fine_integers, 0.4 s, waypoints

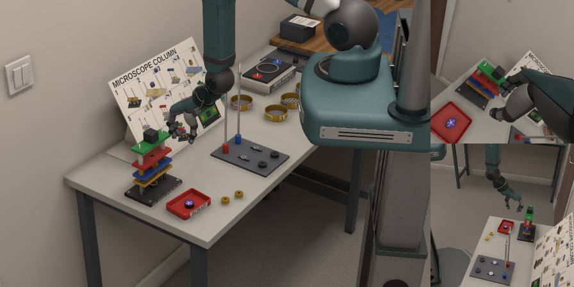R 466 -232 203, 1 -1 -100, 85 -52 1, 38, tips 15 20 124, 24 73 126, 7 73 126. Base. Camera 172 1423 1220, 10 -84 -53, -99 -12 0
46583,-23189,20250,27301,15325,48,3752,1517,2043,12439,2422,7293,12563,665,7297,12554,0,0,0

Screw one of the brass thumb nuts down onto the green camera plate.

35822,-21183,9442,28179,13842,-25,3736,1494,2020,12438,2419,7300,12561,661,7303,12550,4,0,-3
